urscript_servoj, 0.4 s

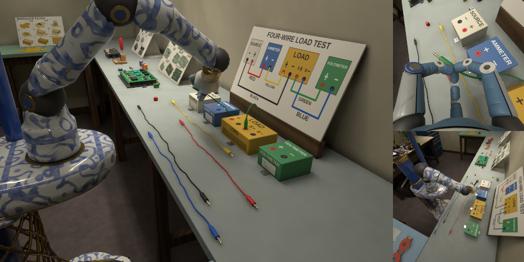R joints 42 42 45 97 30 49 31, 578 102 138, 16 76 -63, 58 -59 -56, 8, tips 0 -17 128, 8 -6 134, -7 -6 134. Torso joints 513. Base. Camera 137 -855 474, 36 83 -43, 92 -40 0
servoj([0.7320, 0.7352, 0.7776, 1.6959, 0.5312, 0.8576, 0.5390])
rq_move(241)
set_thumb([0.000, -0.017, 0.128])
set_index([0.008, -0.006, 0.134])
set_middle([-0.007, -0.006, 0.134])
set_torso([0.513])
set_base([0.000, 0.000, 0.0000])

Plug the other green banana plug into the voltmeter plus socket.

servoj([1.0243, 0.7382, 0.9498, 1.6941, 0.5251, 0.7857, 0.0402])
rq_move(219)
set_thumb([0.000, -0.011, 0.125])
set_index([-0.018, -0.010, 0.112])
set_middle([0.019, -0.010, 0.111])
set_base([0.000, 0.000, 0.0002])
